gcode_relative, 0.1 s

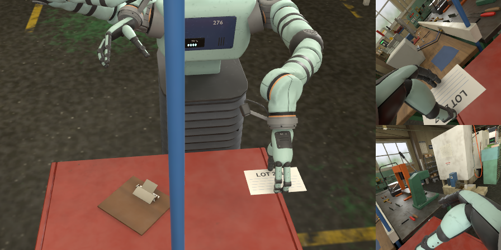R 492 -252 392, 82 28 -50, 35 -93 6, 81, tips 13 -10 103, 18 89 104, 3 90 105. L 736 66 202, 1 -3 -100, -100 0 -1, 58, tips 13 -5 105, 18 -74 105, 3 -75 105. Camera 1402 -209 909, -78 9 -63, 11 99 0

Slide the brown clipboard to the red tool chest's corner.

T1 G91 G1 X16.4 Y0.7 Z-23.2 A1.5 B4.6 C-3.7 S80.6
T2 G91 G1 X0.6 Y0.5 Z-0.1 A0.0 B0.0 C0.0 S42.8
